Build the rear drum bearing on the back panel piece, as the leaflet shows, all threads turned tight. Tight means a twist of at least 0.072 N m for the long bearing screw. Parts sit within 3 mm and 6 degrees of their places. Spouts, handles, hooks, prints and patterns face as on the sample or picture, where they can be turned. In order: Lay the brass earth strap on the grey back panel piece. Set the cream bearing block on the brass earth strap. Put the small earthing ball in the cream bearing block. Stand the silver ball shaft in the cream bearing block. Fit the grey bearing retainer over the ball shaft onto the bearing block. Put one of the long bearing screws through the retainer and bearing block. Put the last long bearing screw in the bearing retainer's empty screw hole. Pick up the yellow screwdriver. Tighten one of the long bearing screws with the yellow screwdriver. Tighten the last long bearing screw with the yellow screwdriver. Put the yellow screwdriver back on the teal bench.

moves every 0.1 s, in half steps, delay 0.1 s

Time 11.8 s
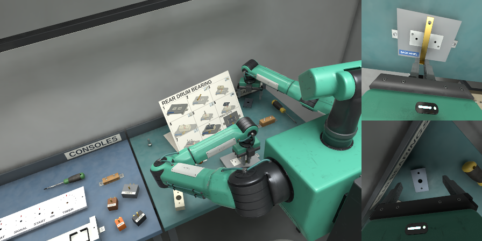C541 R569755580504599510594500466110e626704502 L544752458500600500593500538013e460712420

L501506499
hold
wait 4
L500500497
hold
hold
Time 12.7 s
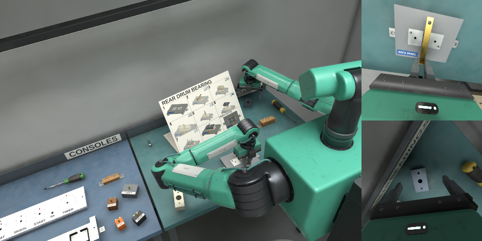C541 R569755580504599510594500466110e626703502 L544754458500600500592500538013e461713420

hold
L501500499
L500502500
L499506501
L500506503
L501506501
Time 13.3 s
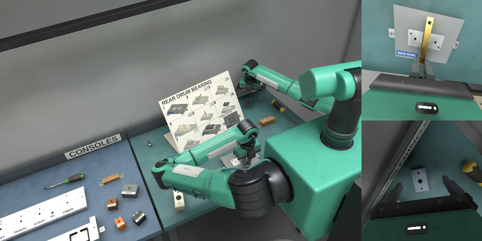C541 R569755580504599510594500466110e626703502 L544755459500600500592500538013e461713420

L501508499
L500510497
L500510497
L501508499
L501508499
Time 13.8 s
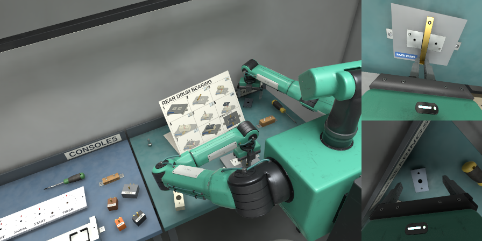C541 R569755580504599510594500466110e626703502 L544757459500600500592500538013e461714419

L501510499
L499510499
L499508499
hold
hold
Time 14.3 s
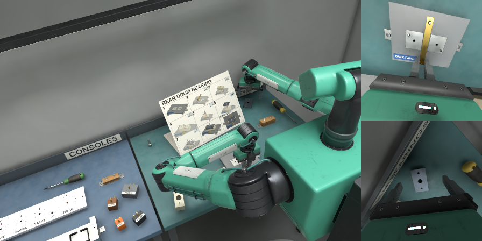C541 R569755580504599510594500466110e626703502 L544760459500600501593500538013e461715419

L501498499
hold
hold
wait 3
L501500499500500500516
hold
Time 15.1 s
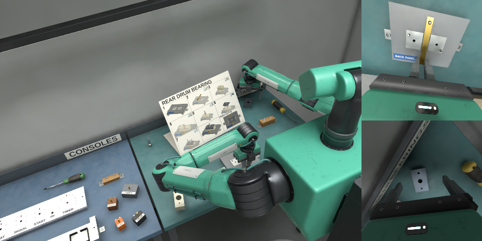C541 R569755580504599510594500466110e626703502 L544760459500600501592500538015e461715419

hold
L500498497
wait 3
L499478499500500500540
L491456495501498501540
L464448481503484506540
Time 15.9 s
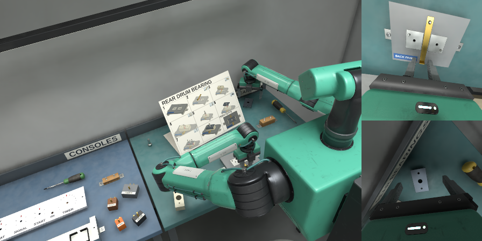C541 R569755580504599510594500466110e626703502 L544758459500600500592500538041e461715419

L432456465506470514540e449448473
L405470453510456519540e434436454
L397482447511446521500e432430444
L394490445512442522500e438450431
L392492446511442523500e445450429
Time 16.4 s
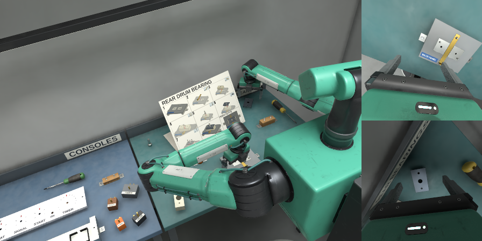C541 R569755580504599510594500466110e626703502 L526749450488599505577506564110e448702410

L392494446511442523500e451452426
L391494448511442523500e459462420
L392494446511442523500e466478413
L394494445511444523500e473482411
L397498447511446523500e476480413
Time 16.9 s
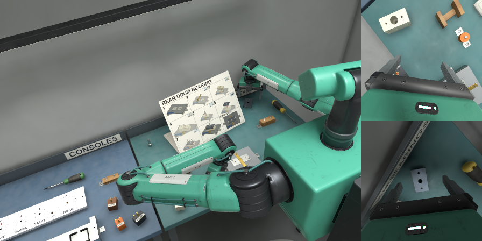C541 R569755580504599510594500466110e626703502 L497747437466594504532508594110e436692389

L401502451511448523500e482482419
L417508460508456518500e488486433
L436512469506470514500e493490448
L459516479503484508500e495492466
L477516487e497496479
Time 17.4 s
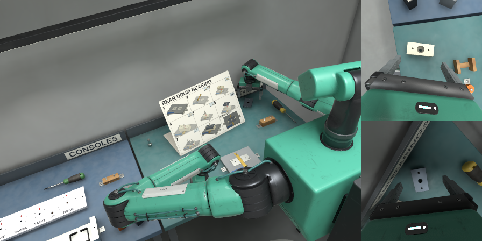C541 R569755580504599510594500466110e626703502 L474749426451587495491501600110e431687369

L490512493
L497508497500500500500
hold
hold
L503498500
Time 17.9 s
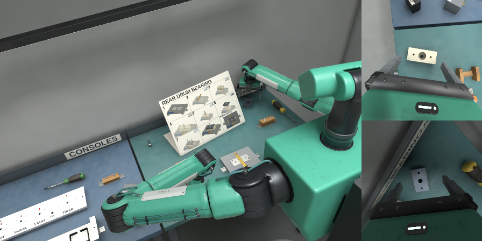C541 R569755580504599510594500466110e626703502 L470752424450586494488500599110e431687365

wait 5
L503498500
hold
hold
hold
L490516496
L478534494500498500500
L476542494
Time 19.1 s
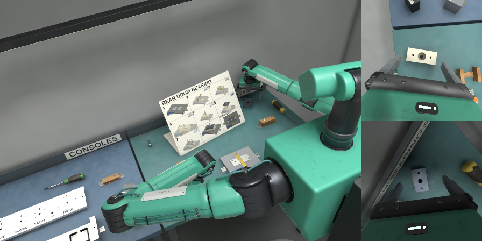C541 R569755580504599510594500466110e626703502 L469755424450586494488500599110e431687365

L480534495
L487522496
L494510497
hold
hold
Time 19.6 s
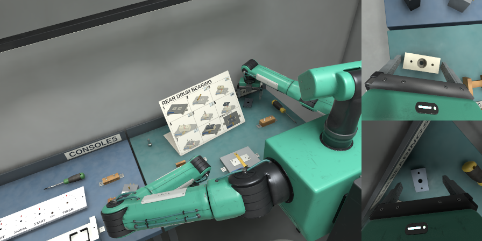C541 R569755580504599510594500466110e626703502 L464762423450586493487500599110e431688362

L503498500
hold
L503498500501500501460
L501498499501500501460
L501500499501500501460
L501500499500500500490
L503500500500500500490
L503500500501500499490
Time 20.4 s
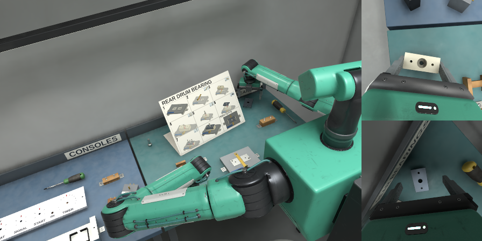C541 R569755580504599510594500466110e626703502 L464762423450586494487500599090e431688362

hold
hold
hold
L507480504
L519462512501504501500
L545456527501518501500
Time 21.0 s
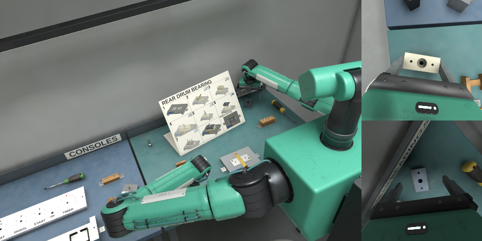C541 R568755580504599510594500466110e626703502 L465759424450587494488499599090e431688362

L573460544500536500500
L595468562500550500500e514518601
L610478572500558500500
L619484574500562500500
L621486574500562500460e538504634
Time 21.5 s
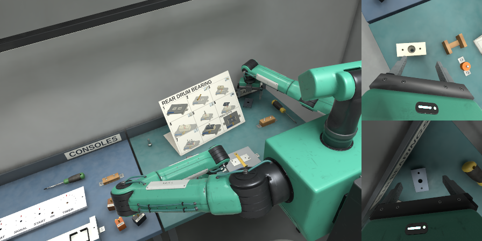C541 R569755580504599510594500466110e626703502 L487751438451586514526500597080e434692381

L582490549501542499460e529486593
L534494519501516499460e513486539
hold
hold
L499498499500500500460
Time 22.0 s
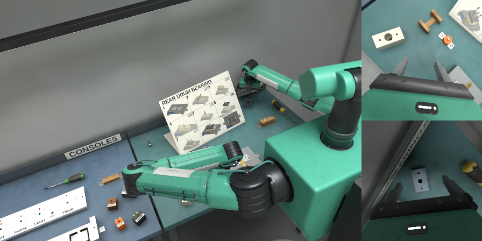C541 R569754580504599510594500466110e626703502 L500750447456586525548499588061e439692400

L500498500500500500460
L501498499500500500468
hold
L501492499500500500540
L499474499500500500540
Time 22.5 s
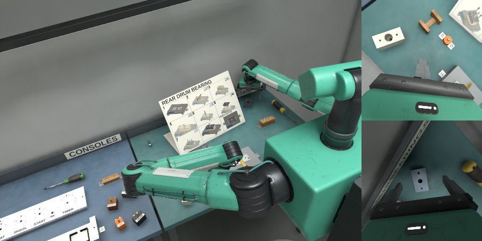C541 R569755580504599510594500466110e626703502 L500750447456586525549499587000e439692399

L491458492500496500540e492460500
L469462469501478501540e481452480
L444478449500460503540e475468450
L429500436499446501540e475490429
L427518437499442501527
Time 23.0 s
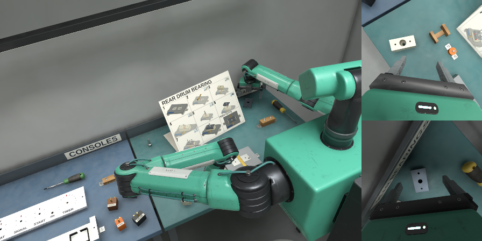C541 R569755580504599510594500466110e626703502 L492743440452586516531499595093e436684394

L439528448499450501500
L454530461500462503500
L470530476501480501500
L482524487500492500500
L491516495
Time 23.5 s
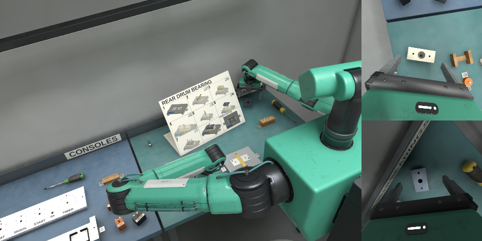C541 R569755580504599510594500466110e626703502 L479751429449586500498499600110e432686379

L499508499
L501502499
hold
hold
L492518500
L482536500
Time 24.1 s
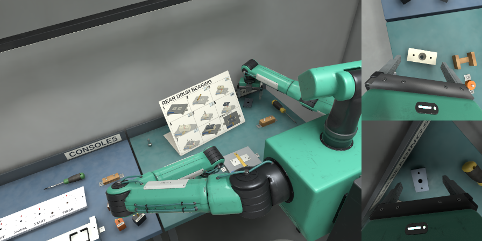C541 R569755580504599510594500466110e626703502 L478752429449586499497499600110e432686377

L477542498
L480532498
L490520499e499496499
L496510499e500496503
L500502500
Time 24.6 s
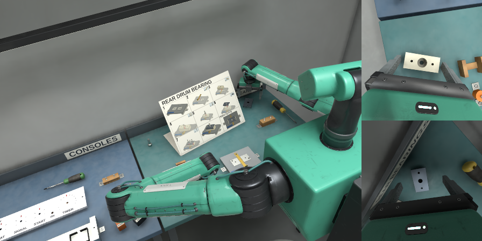C541 R568755580504599510594500466110e626703502 L473761429449586499497499600110e432688374

hold
hold
hold
L503498500503498500460
L503498500503498500460
L503498497500500500460
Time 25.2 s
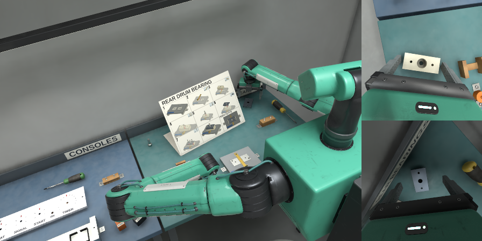C541 R569755580504599510594500466110e626703502 L473762429449586500497499600100e432687374

L503498497500500500490
L501498499500500500490
L501498499500500500490
hold
hold
L507480501
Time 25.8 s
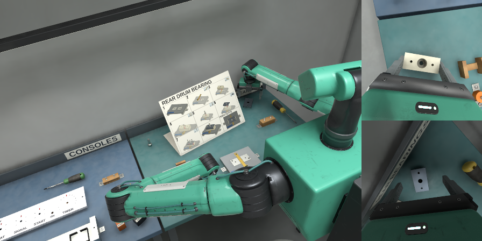C541 R569755580504599510594500466110e626703502 L473762429449586500497498600090e432687374

L516464509500504500500
L538456523500516500500
L562460539501530501500
L586468554500546500500e520508591
L602476563500556500500e531510609
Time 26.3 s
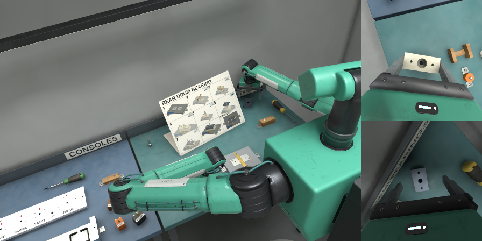C541 R569755580504599510594500466110e626703502 L482753435450586508512498599090e433687380

L610480569500560500500e539508616
L613484569500560500500e544506612
L613484569500562500500e550498606
L613484569500562500500e552494598
L611486571501562499500e551490587
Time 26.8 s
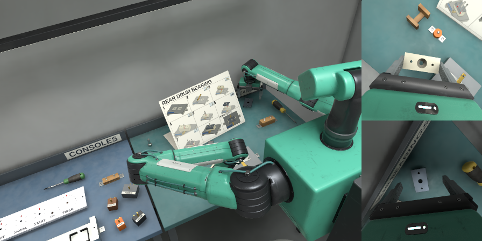C541 R569755580504599510594500466110e626703502 L510749453460586532562500579090e443689409

L607488567501558499500e549488577
L595494559501552499500e546490563
L580500548501544499500e538492548
L559508537501530499500
L540512525500516500500
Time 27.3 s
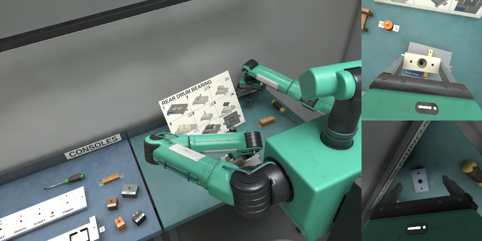C541 R569755580504599510594500466110e626703502 L535748469478586546590500543090e456686428

L523514513
L512514505
L506510500
L501506499
hold
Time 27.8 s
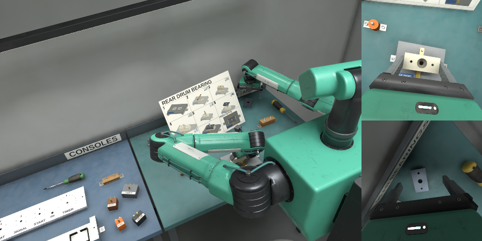C541 R569755580504599510594500466110e626703502 L539752472480586547592500539090e460689432

hold
L500498497
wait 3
L500498497
L498498496
hold
hold
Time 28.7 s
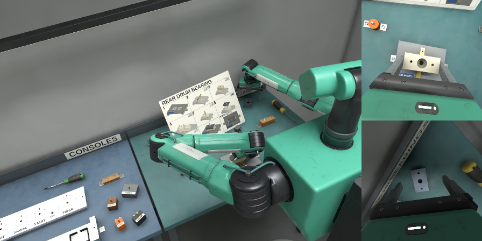C541 R569755580504599510594500466110e626703502 L539752472480586547592500539090e460689432

hold
L500500500
L500506500500500497500
L501510499
L501510499
L501508499
L501508499
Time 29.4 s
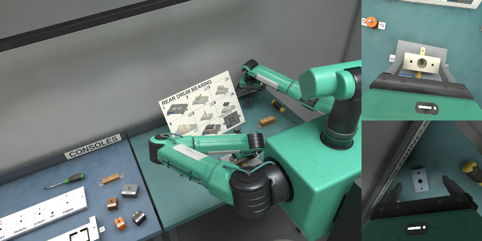C541 R569755580504599510594500466110e626703502 L539754472481586547592499539090e460690431

L500510497
L500512497
L500508497
L501498499
hold
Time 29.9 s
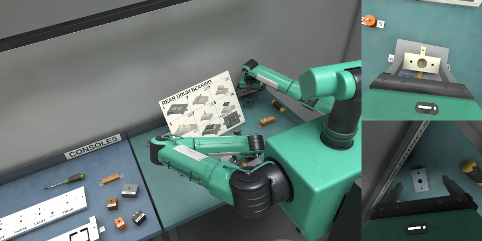C541 R569755580504599510594500466110e626703502 L539756472480586547592500539090e460692431

hold
hold
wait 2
L500498497500500500516
hold
L501498499
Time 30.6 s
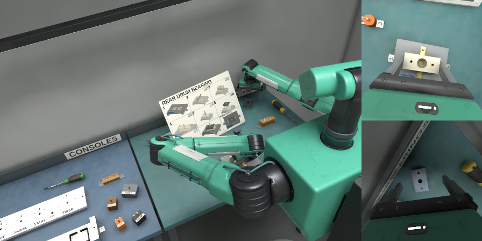C541 R569755580504599510594500466110e626703502 L539756472481586547592499539090e460692431

hold
hold
hold
L500480497
L496458499
L475442501491502498500
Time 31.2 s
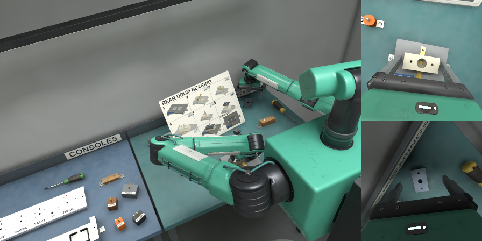C541 R569755580504599510594500466110e626703502 L539755472481586547592499539106e460691431

L449440506484502494500
L418458507474500490500e431442433
L397482510468500488500
L387500512465502485500
L387510512465502485500
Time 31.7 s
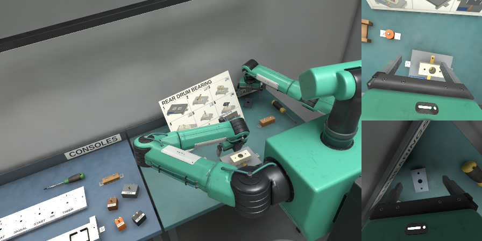C541 R569755580504599510594500466110e626703502 L523744474487594531592500539106e447679419

L391518510467502486500
L400522510470500489500
L420526506475500491500e489500477
L442526504483500495500e495502490
L466524502491502498500e498508496
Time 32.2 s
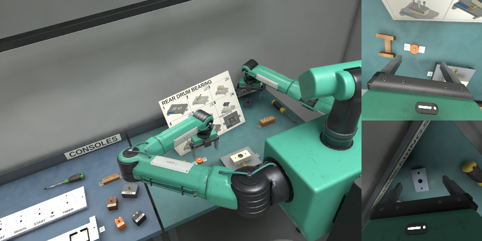C541 R569755580504599510594500466110e626703502 L496749477499600504593500538106e439677404

L482522500e501508501
L492514500500500500500e500504500
L497506500e503504506
L501502499e503504506
Le503504506
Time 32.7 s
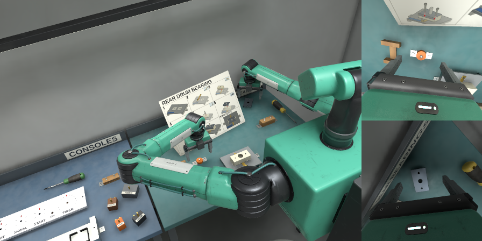C541 R569755580504599510594500466110e626703502 L490754477500600500593500537106e438678403

hold
hold
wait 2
L504498498
hold
hold
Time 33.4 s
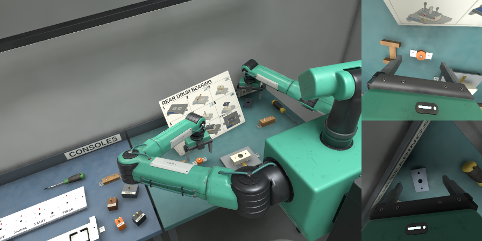C541 R569755580504599510594500466110e626703502 L491754477500600500593500537106e438678403

hold
L499516499500498500460
L494532500500496500460
L496536499500496500460
L499526499500498500460
L501514499500500500462
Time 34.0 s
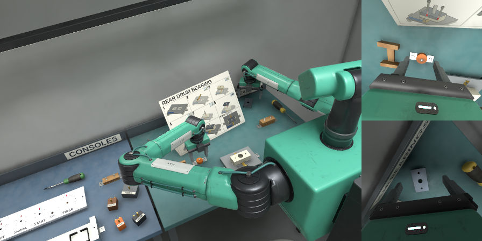C541 R569755580504599510594500466110e626703502 L490759477500600500592500539060e439681403

L501508499
hold
hold
hold
L503498500501500501478
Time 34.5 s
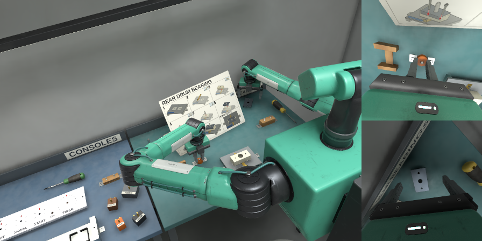C541 R569755580504599510594500466110e626703502 L490762477500600500592500539022e439682403

hold
hold
L508480497
L517462496
L544452493
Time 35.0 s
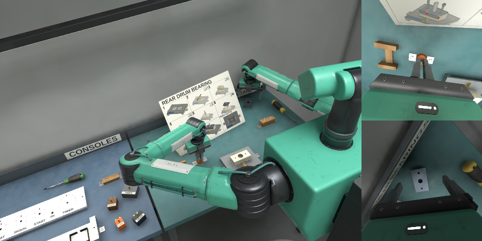C541 R569755580504599510594500466110e626703502 L491759477500600500592500539008e439682404

L572454489
L598456486499502501500
L614460484e535488566
L622466484
L621470482
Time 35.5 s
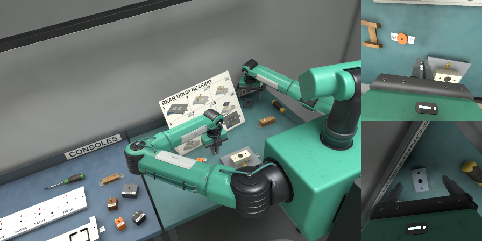C541 R569755580504599510594500466110e626703502 L513749474499600500592501539008e443679413

L607480483
L588490485
L567500488
L548506492
L528510496
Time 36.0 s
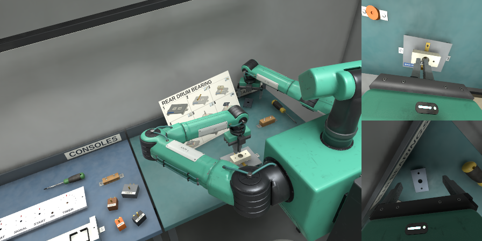C541 R569755580504599510594500466110e626703502 L536746471499600500592501539008e454679428

L514512496
L506510497
L503506497
hold
hold
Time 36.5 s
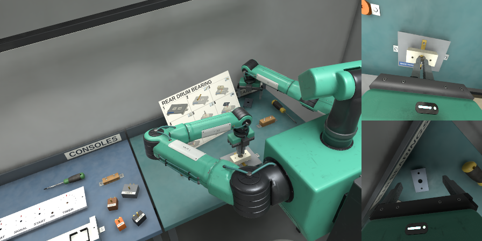C541 R569755580504599510594500466110e626703502 L539748471500600500592500539008e457682431

hold
hold
L500500497
hold
L500500497
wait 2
L499508499
L499518499501500499500
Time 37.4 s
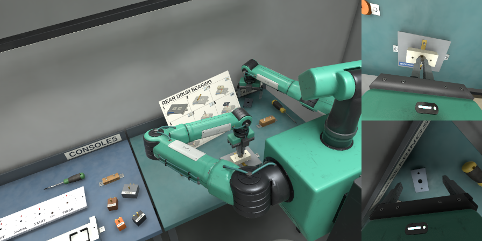C541 R569755580504599510594500466110e626703502 L539749471500600500592500539008e457682430

L499516499
L500508497
L501502499
hold
hold
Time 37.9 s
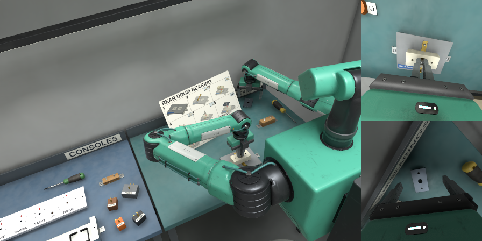C541 R569755580504599510594500466110e626703502 L539752471500600500592500539008e457684430

hold
L501498499500500500510
L501498499500500500509
hold
L500498497
hold
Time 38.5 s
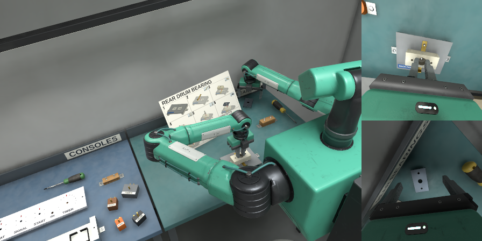C541 R569755580504599510594500466110e626703502 L539752471500600500592500539017e457684430

hold
hold
L497474500500500500515
L487452502
L451448512507506501500e467458471
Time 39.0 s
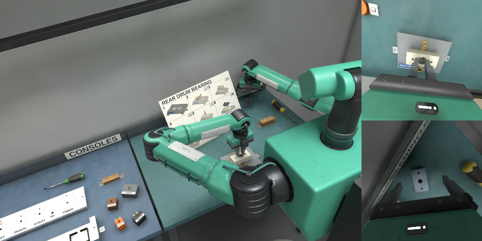C541 R569755580504599510594500466110e626703502 L538749471500600500592500539017e456683430

L412460523514510502500
L384472530520514502500
L371484532523516502500
L367490534524516503500
L369492535524516503500
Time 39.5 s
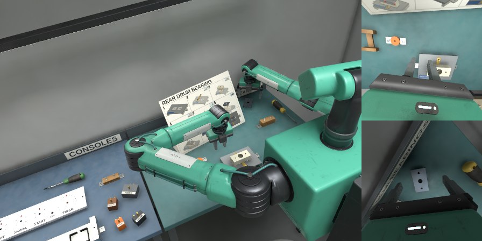C541 R569755580504599510594500466110e626703502 L512741478500599515596496528032e443675414

L370494537523516504500e461492414
L370494537523516504500e467494417
L370494537524518503500e475496423
L372494535524518503500
L372492535524516503500
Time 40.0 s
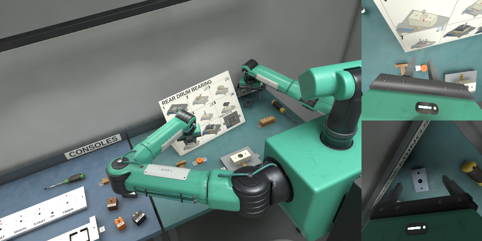C541 R569755580504599510594500466110e626703502 L478739488501594535599494512032e433673390

L372492535524516503500
L372492535526516504500
L373494536526516504500
L376500536524516503500
L382508539523516504500e502514507
